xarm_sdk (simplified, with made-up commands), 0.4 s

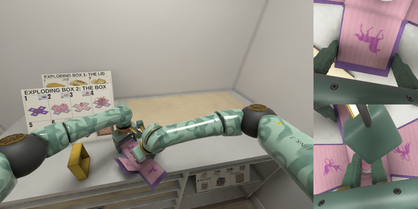R 511 -2 54, 41 28 -87, 57 -82 0, 16. L 593 59 14, 4 3 -100, -58 82 0, 86. Base. Camera 177 -17 530, 82 -15 -56, -18 -98 0
right.set_servo_cartesian([510.6, -2.4, 53.8, 179.8, -30.1, 35.1])
right.set_gripper_position(124)
left.set_servo_cartesian([593.0, 59.4, 14.0, 179.9, 2.8, -144.8])
left.set_gripper_position(664)
base.move(0.0, 0.0, 0.0)

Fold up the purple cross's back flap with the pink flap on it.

right.set_servo_cartesian([511.1, -1.6, 46.5, 179.9, -29.6, 35.0])
left.set_servo_cartesian([584.3, 52.7, 45.8, 179.8, 1.8, -144.9])
left.set_gripper_position(617)
base.move(0.0, 0.1, 0.0)
